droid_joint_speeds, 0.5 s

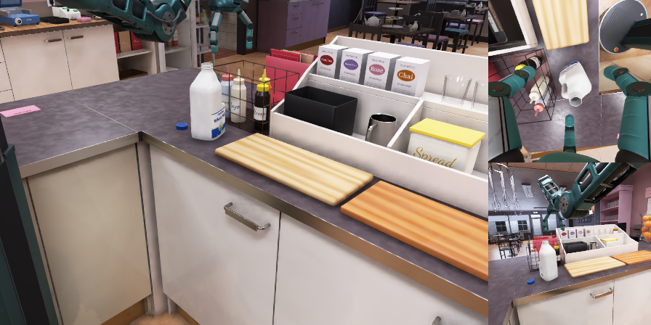R joints -55 59 72 -34 -105 -139, 452 431 1213, 0 -1 -100, -100 5 0, 121, tips 0 -69 153, 59 34 153, -59 34 153. Torso joints 812. Camera 313 -793 1430, 15 88 -44, 99 -15 2

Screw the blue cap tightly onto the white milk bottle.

[-0.40, 0.11, -0.26, 0.36, 0.39, -0.38, 0.18, 0.000, 0.000, 0.000, 0.000, 0.000, 0.000, 0.000, 0.000, 0.000, 0.000]
